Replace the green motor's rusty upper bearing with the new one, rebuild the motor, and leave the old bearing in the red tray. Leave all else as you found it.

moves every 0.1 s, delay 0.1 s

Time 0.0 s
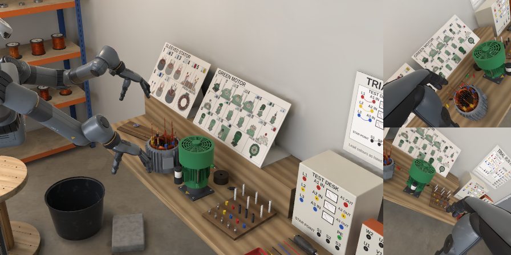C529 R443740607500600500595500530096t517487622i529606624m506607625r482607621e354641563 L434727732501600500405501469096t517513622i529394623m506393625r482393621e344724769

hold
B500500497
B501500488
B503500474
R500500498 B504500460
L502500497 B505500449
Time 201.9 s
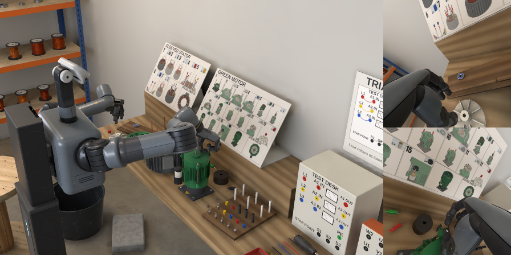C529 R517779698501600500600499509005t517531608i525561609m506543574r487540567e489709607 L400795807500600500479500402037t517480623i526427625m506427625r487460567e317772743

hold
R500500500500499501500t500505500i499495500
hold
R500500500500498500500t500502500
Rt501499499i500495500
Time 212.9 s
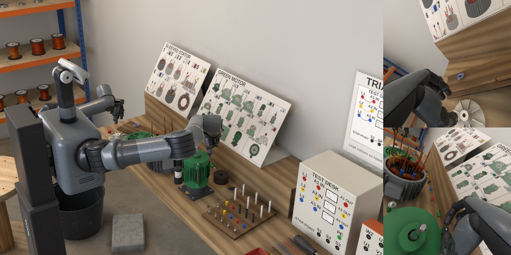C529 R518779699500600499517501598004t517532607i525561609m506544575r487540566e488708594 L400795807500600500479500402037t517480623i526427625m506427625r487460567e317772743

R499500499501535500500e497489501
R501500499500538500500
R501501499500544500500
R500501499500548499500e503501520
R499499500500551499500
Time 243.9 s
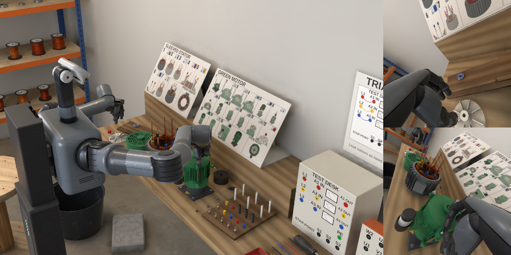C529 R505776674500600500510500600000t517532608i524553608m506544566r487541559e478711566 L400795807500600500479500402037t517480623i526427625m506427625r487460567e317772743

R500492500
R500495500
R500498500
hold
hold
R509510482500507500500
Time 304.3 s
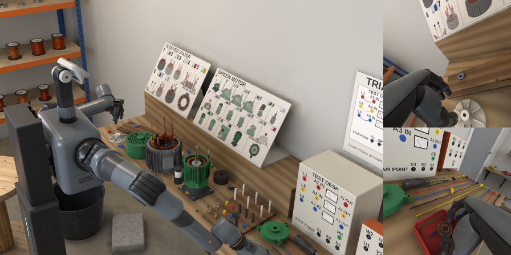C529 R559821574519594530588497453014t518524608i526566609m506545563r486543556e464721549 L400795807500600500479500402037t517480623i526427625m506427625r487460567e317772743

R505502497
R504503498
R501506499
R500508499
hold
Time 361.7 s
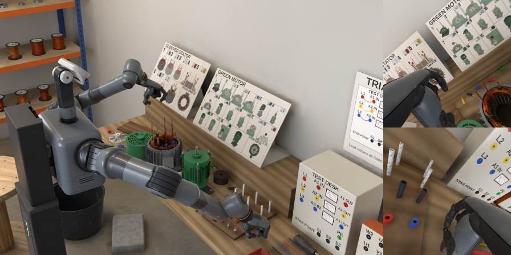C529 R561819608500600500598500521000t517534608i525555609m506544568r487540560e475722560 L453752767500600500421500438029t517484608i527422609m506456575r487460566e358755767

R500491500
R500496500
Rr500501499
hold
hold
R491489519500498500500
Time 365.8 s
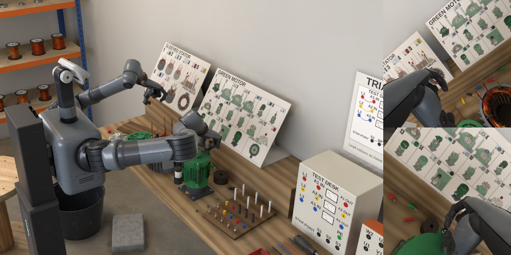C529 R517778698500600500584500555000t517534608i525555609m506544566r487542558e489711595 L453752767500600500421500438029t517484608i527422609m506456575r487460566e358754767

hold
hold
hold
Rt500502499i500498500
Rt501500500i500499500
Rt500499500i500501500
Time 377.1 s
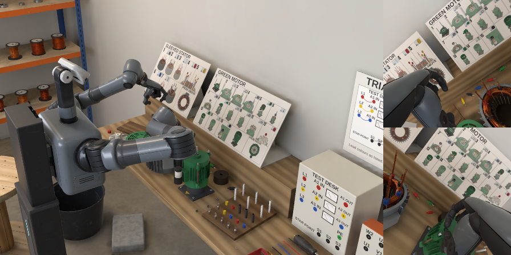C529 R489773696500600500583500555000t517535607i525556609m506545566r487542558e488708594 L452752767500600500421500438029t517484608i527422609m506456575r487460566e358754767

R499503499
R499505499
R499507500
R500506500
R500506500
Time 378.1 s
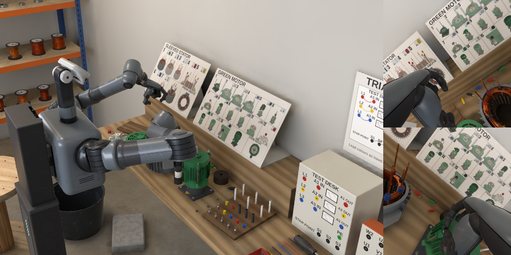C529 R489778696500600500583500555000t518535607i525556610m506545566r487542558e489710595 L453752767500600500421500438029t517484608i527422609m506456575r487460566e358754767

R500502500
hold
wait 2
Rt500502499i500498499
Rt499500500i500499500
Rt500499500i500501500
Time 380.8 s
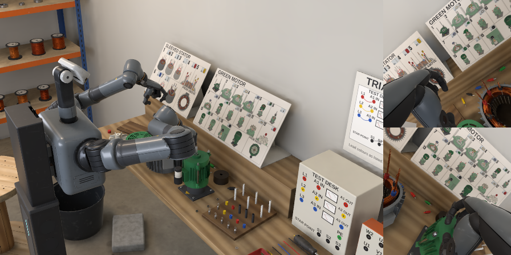C529 R495768692500600500585500552007t517529607i525563609m506544575r487540567e486706589 L452752768500600500421500438029t517484608i527422609m506456575r487460566e358754767

R534467475500506500500
R534472471500506500500e486489473
R532482467499506500500
R526500461499506500500
R520519458500506500500
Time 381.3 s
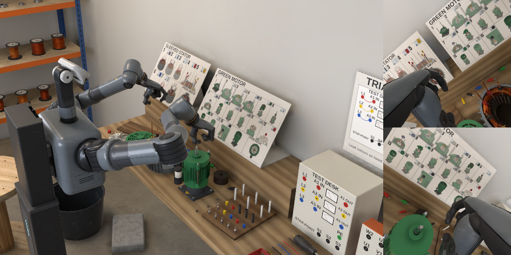C529 R511757675500600500591500543008t517529607i525563609m506544575r487540567e479703574 L452752767500600500421500438029t517484608i527422609m506456575r487460566e358754767

R517529456500506500500
R515530457500506500500
R515530458500506500500
R515529459500505500500
R516530458500505500500
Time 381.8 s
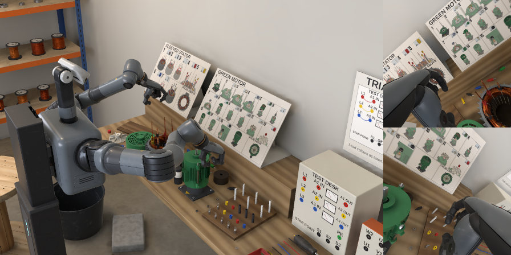C529 R520773652500600500595500533008t517529607i525563609m506544575r487540567e470708558 L452752767500600500421500438029t517484608i527422609m506456575r487460566e358754767

R516530458500506500500
R516530457499506500500
R515529458499506500500
R515530459500506500500
R516530458500506499500
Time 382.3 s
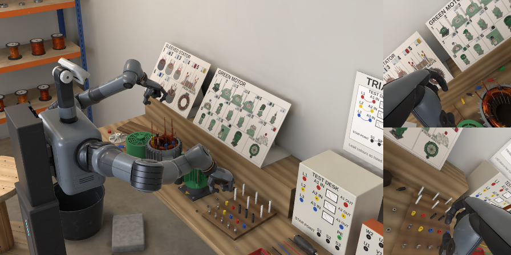C529 R529789630499600500597501522008t517529607i525563609m506544575r487540567e462710550 L452752767500600500421500438029t517484608i527422609m506456575r487460566e358754767

R516530457500506499500
R516530457500506500500
R516530458500506500500
R516530459500506500500
R515530458500506500500
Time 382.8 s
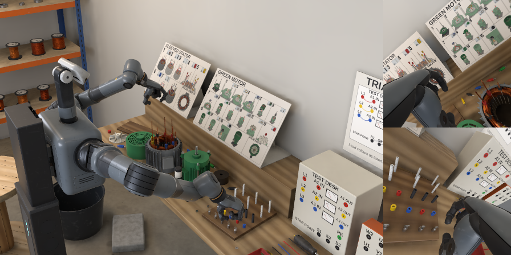C529 R537805607500600500599500512008t517529607i525563609m506544575r487540567e459711547 L452752767500600500421500438029t517484608i527422609m506456575r487460566e358754767

R514529460500505500500
R510527471500503500500
R505523485500502499500
R502513495
hold
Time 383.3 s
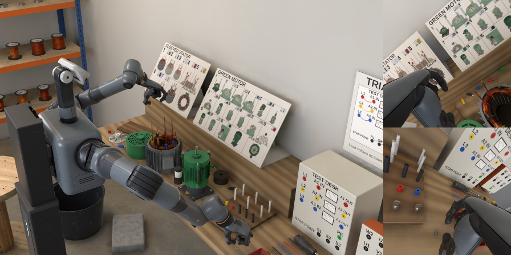C529 R542818594500600500600500506008t517529607i525563609m506544575r487540567e462715548 L453752767500600500421500438029t517484608i527422609m506456575r487460566e358754767

R500500500
hold
R500501501
R500506503
R500511505
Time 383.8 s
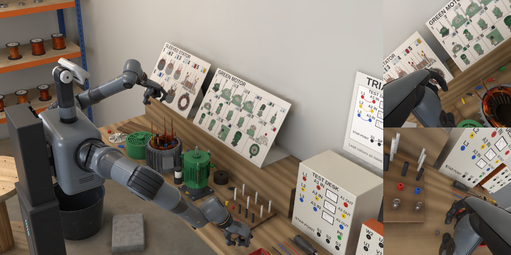C529 R542819594500600500600500506008t517529607i525563609m506544575r487540567e462715549 L452752767500600500421500438029t517484608i527422609m506456575r487460566e358754767

R500512504
R500510502
R499509500
R499507501
R500504501
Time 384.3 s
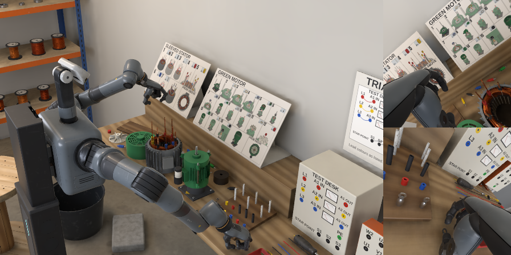C529 R542825595500600500600500506008t517529607i525563609m506544575r487540567e465718550 L452752767500600500421500438029t517484608i527422609m506456575r487460566e358754767

hold
hold
Rt500505500i499496500
hold
Ri499496500
Ri499496500
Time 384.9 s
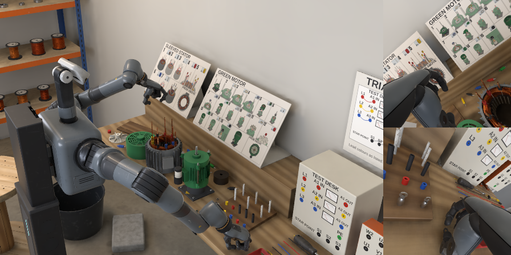C529 R542825596500600500600500506002t517533607i525559608m506544575r487540567e465718550 L452752767500600500421500438029t517484608i527422609m506456575r487460566e358754767

Rt500501501i500496501
Rt500502501i500496501
Rt500503500i500496500
Rt500500499i500499499
Rt501502498i500497497m500500497r500500497
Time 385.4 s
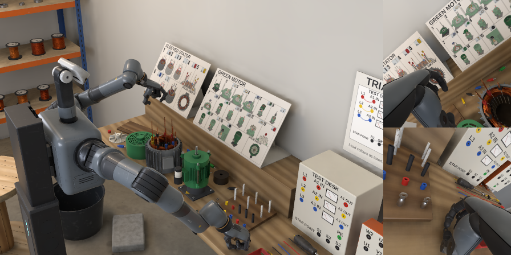C529 R542825596500600500600500506000t517534608i525556610m506544575r487540567e465718550 L452752767500600500421500438029t517484608i527422609m506456575r487460566e358754767

hold
R500500499t501504499i500496499m500500497r500500497
R500497499i500496499m500500497r500500497
R500494500
R500492500m500500497r500500497
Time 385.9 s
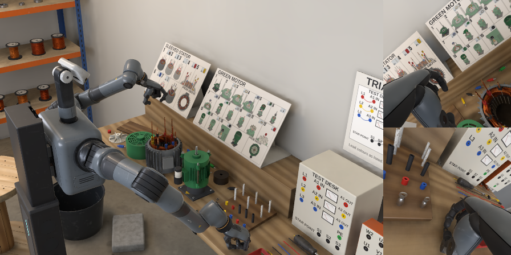C529 R542824595500600500600500506000t517534608i525556609m506544570r487540562e465718550 L453752767500600500421500438029t517484608i527422609m506456575r487460566e358754767

R500490500
R500489501t500504498m500500497r500501498
R500489500
R500489500
R500491500m500501498r500501498
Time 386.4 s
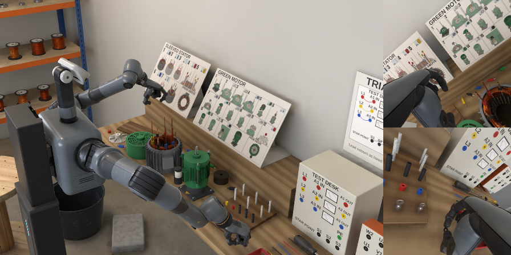C529 R542819595500600500600500506000t517534608i525556609m506544567r487541559e463716549 L453752767500600500421500438029t517484608i527422609m506456575r487460566e358754767

hold
R500499500
hold
hold
R493483514500496500500
R486467529500491500500
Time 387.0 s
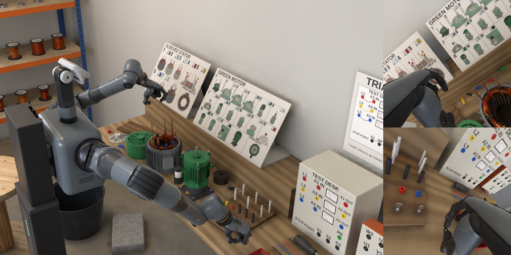C529 R541815598500600500600500508000t517534608i525556609m506545565r487542558e461714548 L453752767500600500421500438029t517484608i527422609m506456575r487460566e358754767

R483460535500489500500
R483460535500488500500
R484461534500488501500
R484461535500489501500
R484462534500489500500
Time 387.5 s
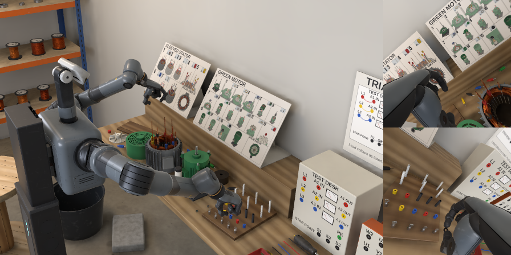C529 R532793616500600500596500529000t517534608i525556609m506545565r487542558e455708546 L453752767500600500421500438029t517484608i527422609m506456575r487460566e358754767

R484461535500489500500
R484461535500489500500
R484462535500489501500
R482464537500488501500
R481468539500488500500
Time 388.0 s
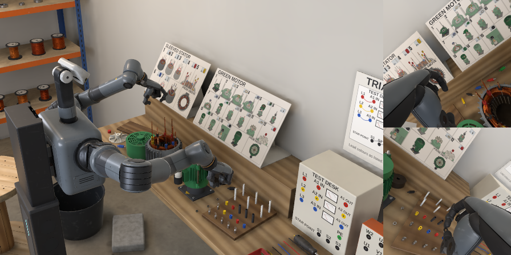C529 R523773635500600500588500548000t517534608i525556609m506545565r487542558e456707547 L453752767500600500421500438029t517484608i527422609m506456575r487460566e358754767

R480475542500492500500
R479482546
R478491548500499500500e530501525
R477497549
R477500549
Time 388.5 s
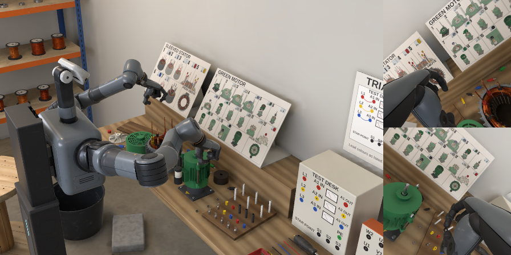C529 R511765660500600499584500555000t517534608i525556609m506545565r487542558e470707558 L453752767500600500421500438029t517484608i527422609m506456575r487460566e358754767

R478504545
R486513528
R495521510
R499520500
R500513498
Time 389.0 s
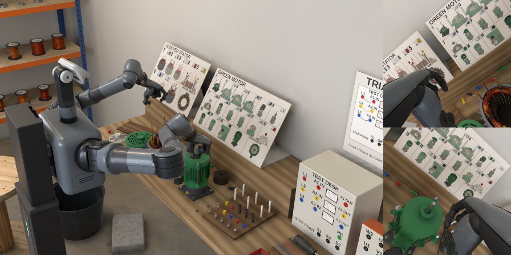C529 R505772673500600499584500555000t517534608i525556609m506545565r487542558e479711569 L452752767500600500421500438029t517484608i527422609m506456575r487460566e358754767

hold
R500501501
hold
hold
R500503499
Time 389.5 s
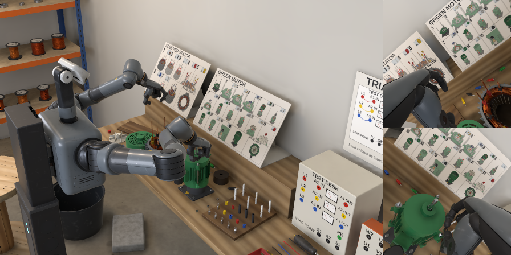C529 R505773673500600500584500555000t517534608i525556609m506545565r487542558e480712569 L452752767500600500421500438029t517484608i527422609m506456575r487460566e358754767

R500505499
R500506499
R500506500
R500506500
R500505500
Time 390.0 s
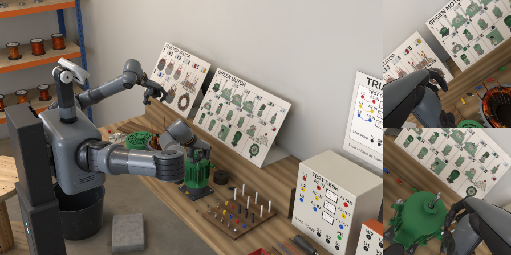C529 R505776673500600500584500555000t517534608i525556609m506545565r487542558e480713569 L453752767500600500421500438029t517484608i527422609m506456575r487460566e358754767

R500505499
R500504499
R500504500
R500504500i500495498
hold
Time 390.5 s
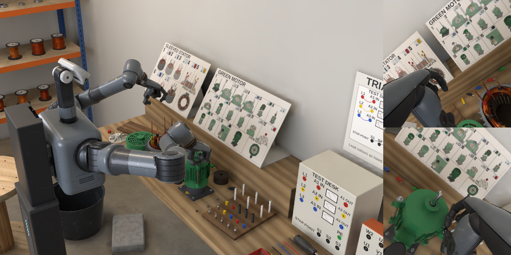C529 R505779673500600500584500555000t517534607i525555609m506545565r487542558e480714569 L452752767500600500421500438029t517484608i527422609m506456575r487460566e358754767

R500500500
hold
hold
Rt501502499i500498498
Rt500501500i500499500
Rt500499500i500501500
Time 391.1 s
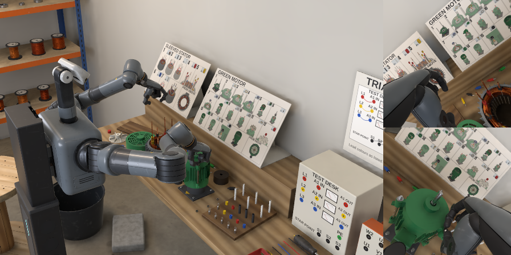C529 R505779673500600500584500555000t517534608i525555609m506545565r487542558e480714569 L453752767500600500421500438029t517484608i527422609m506456575r487460566e358754767

Rt500498500i500502500
Rt500497500i500503500
Rt500495500i501507500m500499504r500499503
Rt500498500m500500506r500499505
Rm500500506r500499505
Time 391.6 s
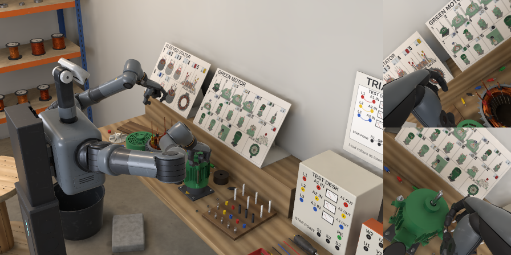C529 R505779673500600500584500555006t517530608i525561609m506544568r487541560e480714569 L452752767500600500421500438029t517484608i527422609m506456575r487460566e358754767

Rm500500506r500499506
hold
R500498500
R500495500m500500501
R500493500m500500501r500500501
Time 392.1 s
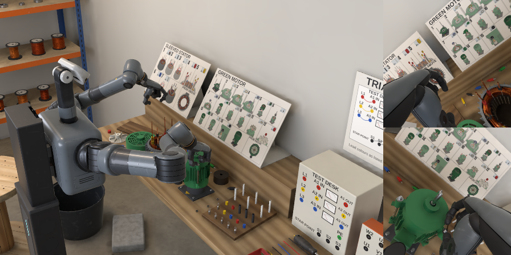C529 R505778673500600500584500555007t517530608i525563609m506544574r487540566e480714569 L453752767500600500421500438029t517484608i527422609m506456575r487460566e358754767

R500492500
R500492500
R500492500
R500494500
hold
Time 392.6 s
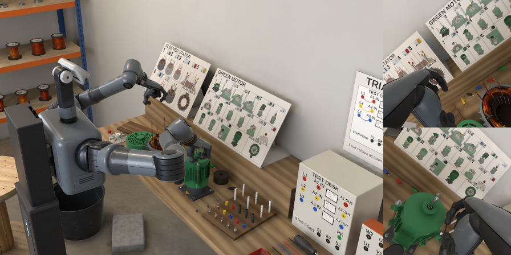C529 R505774673500600500584500555007t517530608i525563609m506544575r487540567e480712569 L452752767500600500421500438029t517484608i527422609m506456575r487460566e358754767

R500499500
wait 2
R518500488t500499500i500501500
R533502476500499500500e487495482
R525514470500493500500e483496477
R506527473501486500500
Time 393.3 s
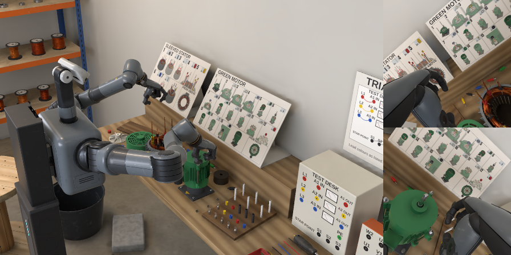C529 R514775666500600500583500556008t517530608i525563609m506544575r487540567e475711563 L452752767500600500421500438029t517484608i527422609m506456575r487460566e358754767

R494539478501481500500
R489546484500478500500
R488549487500476500500
R489550487500475501500
R489550486500476501500
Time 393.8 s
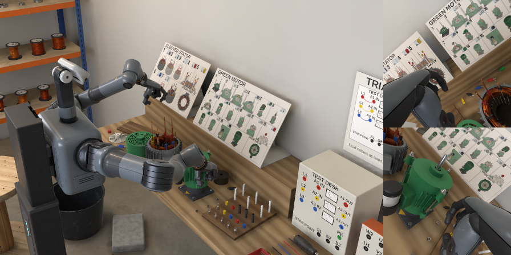C529 R510798656500600500555500584008t517529608i525564609m506544575r487540567e471716557 L452752767500600500421500438029t517484608i527422609m506456575r487460566e358754767

R489547487501478500500
R492539491501484500500
R496528495500492500500
R499515498
hold
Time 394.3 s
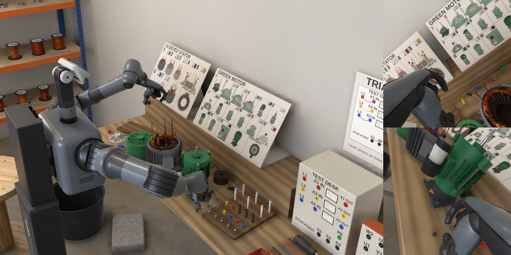C529 R506818651500600500529500596008t517529608i525564609m506544575r487540567e474721558 L453752767500600500421500438029t517484608i527422609m506456575r487460566e358754767

R500499500500500500500
hold
hold
R497506501
R495512502
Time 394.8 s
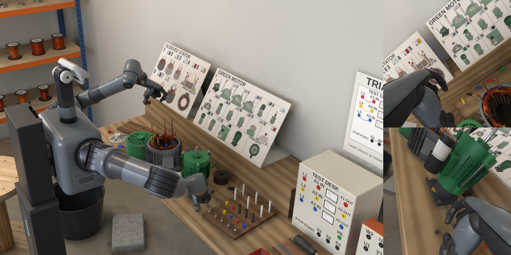C529 R506818651500600500529500596008t517529608i525564609m506544575r487540567e474722558 L452752767500600500421500438029t517484608i527422609m506456575r487460566e358754767

R495512501
R497510501
R499508500
R500507500
R500505500
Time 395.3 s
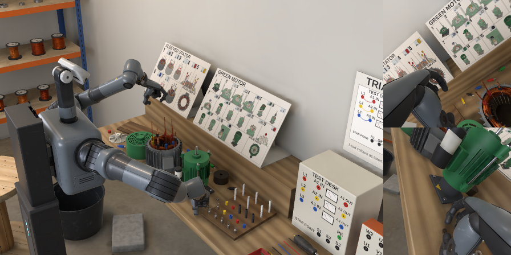C529 R505824652500600500529500596008t517529608i525564609m506544575r487540567e475726559 L452752767500600500421500438029t517484608i527422609m506456575r487460566e358754767

hold
Rt501500500
R500500500
hold
R500501500
R500502500
hold
Ri500501500
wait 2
Rt500504500i500496500
hold
